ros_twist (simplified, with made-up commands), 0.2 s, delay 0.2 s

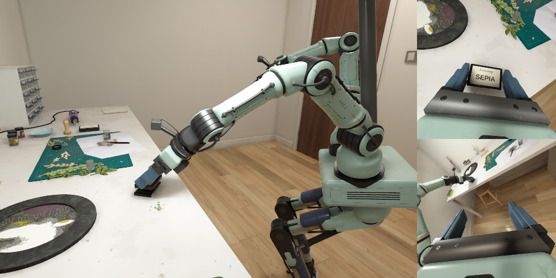R 315 -89 236, 39 80 -44, 71 -57 -41, 94. L 480 556 45, 72 12 -68, 16 -99 1, 74. Camera 111 1070 351, 34 -89 -31, -93 -36 2

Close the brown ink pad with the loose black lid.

right_twist: {linear: {x: 0.000, y: 0.000, z: 0.000}, angular: {x: 0.00, y: 0.00, z: 0.00}}
right_gripper: {position: 0.094}
left_twist: {linear: {x: 0.000, y: -0.002, z: -0.031}, angular: {x: 0.00, y: 0.00, z: 0.00}}
left_gripper: {position: 0.064}
